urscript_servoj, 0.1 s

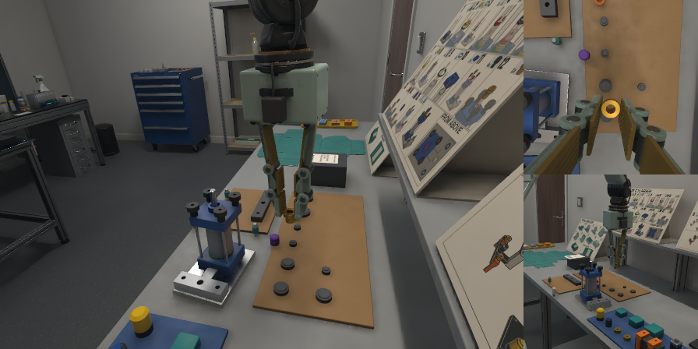R joints -8 35 103 0 40 127, 786 105 967, 2 0 -100, 87 -48 1, 25. Torso joints 99. Camera 707 -368 1248, 6 91 -42, 99 -9 -5
servoj([-0.1377, 0.6194, 1.8041, 0.0022, 0.6989, 2.2131])
rq_move(219)
set_torso([0.099])

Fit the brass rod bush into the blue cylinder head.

servoj([-0.1490, 0.5526, 1.8126, 0.0076, 0.7763, 2.2118])
rq_move(233)
